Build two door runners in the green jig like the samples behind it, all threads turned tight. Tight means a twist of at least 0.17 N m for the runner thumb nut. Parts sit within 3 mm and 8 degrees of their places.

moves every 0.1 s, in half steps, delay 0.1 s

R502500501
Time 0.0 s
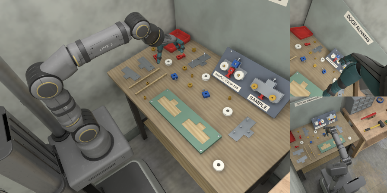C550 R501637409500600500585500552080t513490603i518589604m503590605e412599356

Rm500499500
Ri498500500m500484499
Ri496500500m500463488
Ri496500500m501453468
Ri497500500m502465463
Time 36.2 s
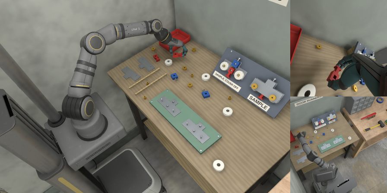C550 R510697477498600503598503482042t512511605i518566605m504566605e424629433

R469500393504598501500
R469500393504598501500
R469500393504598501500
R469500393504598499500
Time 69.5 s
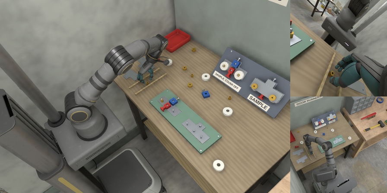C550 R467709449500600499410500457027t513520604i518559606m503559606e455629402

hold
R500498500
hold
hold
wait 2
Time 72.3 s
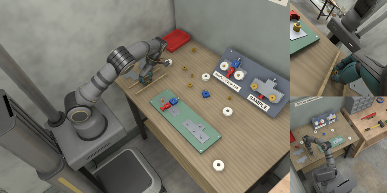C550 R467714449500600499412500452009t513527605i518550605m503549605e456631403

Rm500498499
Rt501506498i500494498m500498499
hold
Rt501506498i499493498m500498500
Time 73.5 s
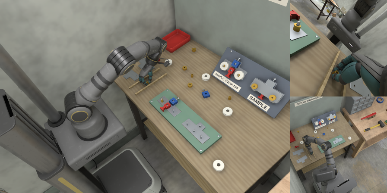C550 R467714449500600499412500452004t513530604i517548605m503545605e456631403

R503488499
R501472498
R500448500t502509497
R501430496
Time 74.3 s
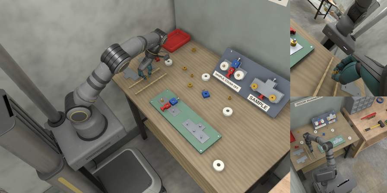C550 R469700446500600500409500458004t513529604i517548605m503545604e453625400

R563488397499580502500t501510497i500491497m500498499
R570496383499590502500t501511497
R572498377500596500500t501512496i499490496
R575500376500598500500t502514495i498489495m501496498
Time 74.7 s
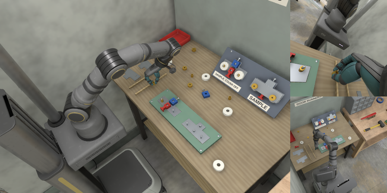C550 R479697430500600500400500502004t513529604i519547605m503545604e452619387

R575500376500598500500t503515495
R574500378500596500500i499488495
R568500384500590500500t503516494
R560500398498580499500t502516494
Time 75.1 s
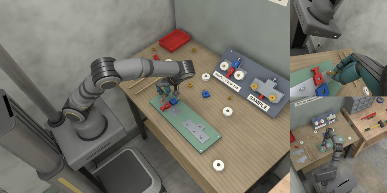C550 R491697409499600500417499555004t513529604i518547605m504545604e449617375

R544506425498560499500t502515495i499488495
R530514451498540499500t501509497i499492497m500498499
R516522474
R508526490500508500500t501508497
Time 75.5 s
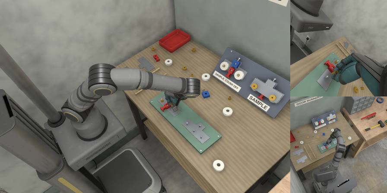C550 R498698397500600500440500580004t513529604i518547605m504545604e448617368

R503520497
hold
Rt502511497
hold
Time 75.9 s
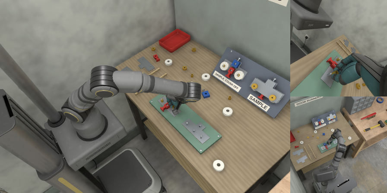C550 R499702396499600500441500581004t513529604i517547605m504545604e449618367

Ri500491496
hold
Ri499491496
hold
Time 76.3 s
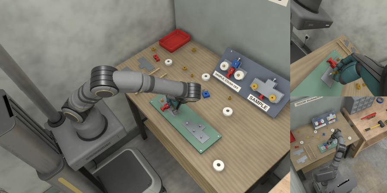C550 R499702396500600500441500581004t513529604i519547605m504545604e449618367

hold
R497500501502500501500
R495502502504500506500
R492504504505500508500
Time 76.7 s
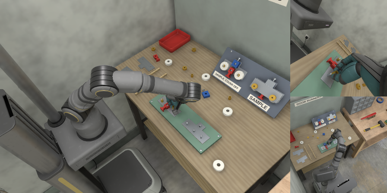C550 R499702396499600500441499581004t513529604i517547605m504545604e449618367

R495508502
R497512501
R500514500
R500514500
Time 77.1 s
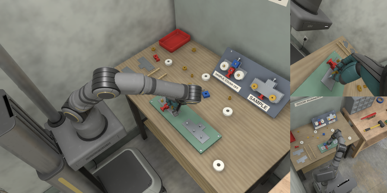C550 R498703397496600502441496581004t513529604i517547605m504545604e450619366

R500514500
R499514502
R499514502
R500514500
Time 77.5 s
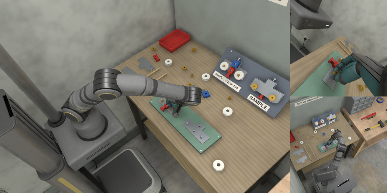C550 R498706397496600502441496581004t513529604i517547605m504545604e451620366

R500514500
R500514500
R500514500
R500514500
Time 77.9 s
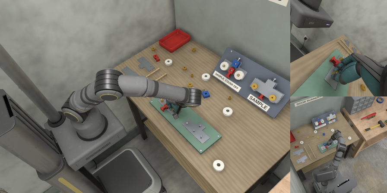C550 R498708397496600502441496581004t513529604i517547605m504545604e452621366

R500514500
R500512500
R500508500
hold
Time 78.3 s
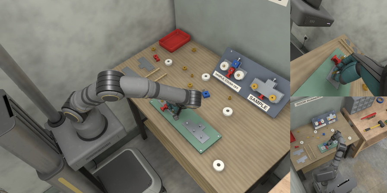C550 R498710397496600502441496581004t513529604i517547605m504545604e453622366

Rt501513495i500490496m500497498
R500500500t502515495m500496498
Rt502516494i499489495
hold
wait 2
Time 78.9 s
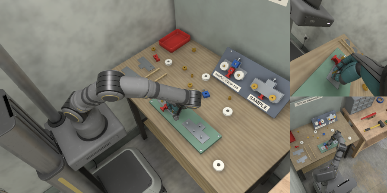C550 R498710397496600502441496581003t513530604i518547605m504545604e453622366

hold
R500498500t501513495i499490496
Rt501505498i500496498m500499499
Rt500499500i500501500m500501500
R500496500t500499500i500501500
Rt500499500i500502500m500502500
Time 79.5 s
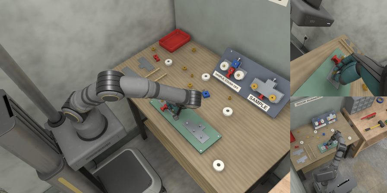C550 R498710397496600502441496581005t513528604i518548605m503545604e453622366

R500494500t500498500i500502500m500503500
R499484502t500496500i500504500m500506500
R499470502t500490500i500510500m500513501
R500460500t500492500i500510500
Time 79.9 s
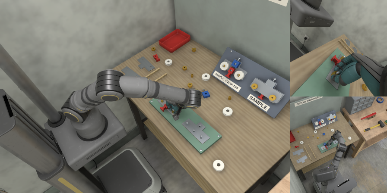C550 R498709397496600502441496581011t513526604i518551605m503549604e452622366

R500458500m500508501
R502470501
hold
R502494501
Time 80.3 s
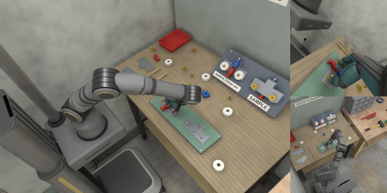C550 R497703397496600502441496581029t513518604i518560605m503560605e450619366

hold
hold
hold
R513488498500510500500t500494500i500506500m500506500
R529476498500524500500t500488500i500512500m500512500
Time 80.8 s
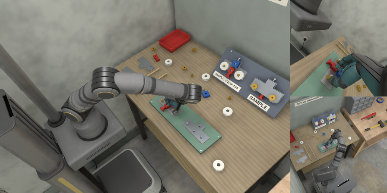C550 R498702397496600502441496581030t513518604i518561605m503561605e450619366

R562470495498546499500t500484500i500516500m500516500
R589474494499568497500t500487500i500512500m500512500
R613482492497586497500
R627492491499596497500t500497500
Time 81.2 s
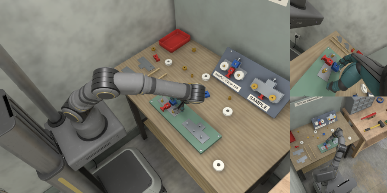C550 R506698396497600502460497591060t513503604i518576605m503576605e450620366

R636496490498602499500
R639500491498604499500
R639498491496606499500
R638500490497604497500
